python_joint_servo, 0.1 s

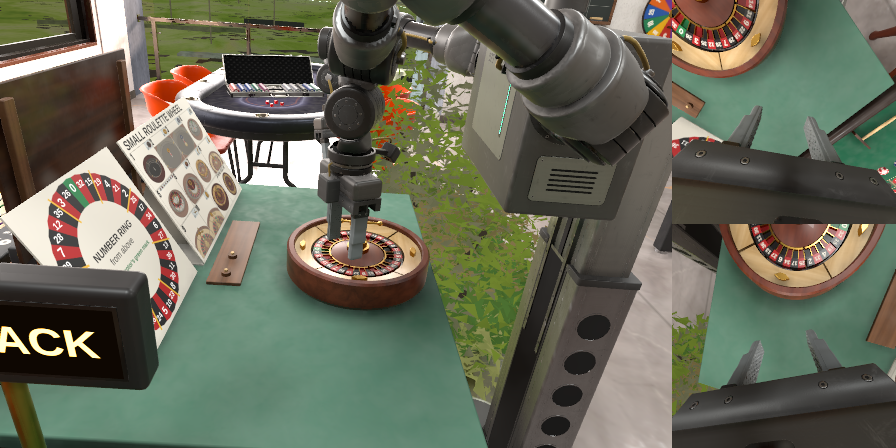R joints 98 51 -103 126 -70 13 45, 395 -254 158, -15 25 -96, 86 51 0, 60. L joints 123 24 -127 138 -54 5 -135, 379 201 197, 0 0 -100, -50 86 0, 60. Torso joints 752. Base. Camera 387 861 557, 1 -89 -45, -100 -4 6
right.servo_j([1.710, 0.890, -1.796, 2.197, -1.216, 0.219, 0.789])
right.gripper.move(0.060)
left.servo_j([2.151, 0.427, -2.216, 2.404, -0.946, 0.096, -2.349])
left.gripper.move(0.060)
torso.move(0.752)
base.move(0.000, 0.000, 0.000)

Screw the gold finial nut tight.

finish()
